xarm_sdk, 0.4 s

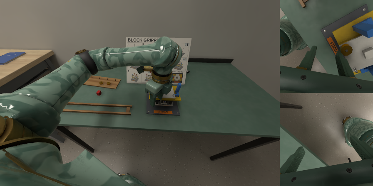R 387 -351 198, 1 0 -100, -100 5 -1, 110. L 459 102 120, 0 -1 -100, 96 -28 0, 46. Base. Head 29 46. Camera 184 38 445, 61 33 -72, 48 -88 0
right.set_servo_cartesian([386.6, -350.8, 197.6, -179.6, 0.2, -92.8])
right.set_gripper_position(850)
left.set_servo_cartesian([459.3, 102.4, 119.7, 180.0, 0.4, 73.9])
left.set_gripper_position(358)
base.move(0.0, 0.0, 0.0)
head.move(28.6, 45.8)

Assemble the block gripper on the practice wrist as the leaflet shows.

right.set_servo_cartesian([386.9, -350.4, 197.6, -179.7, 0.1, -92.8])
left.set_servo_cartesian([475.6, 135.8, 119.2, 180.2, 0.2, 74.1])
left.set_gripper_position(359)
base.move(-0.1, 0.1, 0.0)
head.move(28.5, 45.8)
